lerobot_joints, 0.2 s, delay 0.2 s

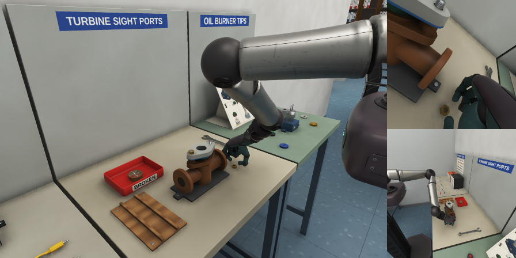R joints -18 97 -50 101 -28 -61 67, 499 -162 15, 0 0 -100, 100 -6 0, 16, tips 17 25 107, 17 68 108, 7 43 74, -10 40 66, -21 39 59. Torso joints 920. Base. Camera 121 543 505, 58 -71 -40, -78 -63 -1
{"j1.pos": -18.3, "j2.pos": 97.3, "j3.pos": -50.3, "j4.pos": 101.1, "j5.pos": -28.3, "j6.pos": -60.7, "j7.pos": 67.0, "grip.pos": 16, "thumb_x.pos": 16.8, "thumb_y.pos": 25.3, "thumb_z.pos": 106.9, "index_x.pos": 17.1, "index_y.pos": 68.4, "index_z.pos": 107.8, "middle_x.pos": 6.5, "middle_y.pos": 43.3, "middle_z.pos": 73.8, "ring_x.pos": -9.7, "ring_y.pos": 40.1, "ring_z.pos": 65.6, "little_x.pos": -21.2, "little_y.pos": 39.1, "little_z.pos": 59.2, "t1.pos": 920.4, "forward.pos": 0.0, "left.pos": 0.0, "turn_left.pos": 0.0}

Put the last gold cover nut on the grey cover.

{"j1.pos": -18.3, "j2.pos": 97.6, "j3.pos": -50.3, "j4.pos": 100.8, "j5.pos": -28.4, "j6.pos": -61.1, "j7.pos": 66.5, "grip.pos": 16, "thumb_x.pos": 16.9, "thumb_y.pos": 25.2, "thumb_z.pos": 107.0, "index_x.pos": 17.5, "index_y.pos": 69.1, "index_z.pos": 108.0, "middle_x.pos": 6.5, "middle_y.pos": 43.5, "middle_z.pos": 73.5, "ring_x.pos": -9.8, "ring_y.pos": 40.0, "ring_z.pos": 65.6, "little_x.pos": -21.7, "little_y.pos": 39.7, "little_z.pos": 59.0, "t1.pos": 920.4, "forward.pos": 0.2, "left.pos": 0.0, "turn_left.pos": 0.0}
